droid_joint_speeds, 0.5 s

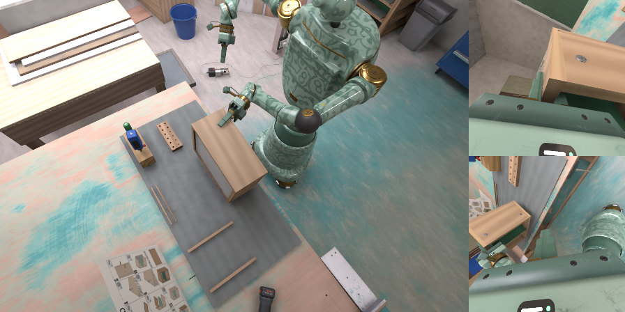R joints 70 93 -61 135 113 -67 106, 389 -299 286, 40 40 -82, -59 -58 -57, 0. L joints 93 6 -107 92 51 -129 73, 613 34 322, 95 31 -5, 0 -16 -99, 16. Torso joints 360. Base. Camera 913 518 1183, -28 -35 -89, -83 56 4

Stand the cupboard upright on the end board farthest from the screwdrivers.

[0.00, 0.00, 0.00, 0.00, 0.00, 0.00, 0.00, 1.00, 0.17, 0.62, 0.17, 0.54, -0.01, 0.26, 0.14, 1.00, 0.000, 0.000, 0.000, 0.000]
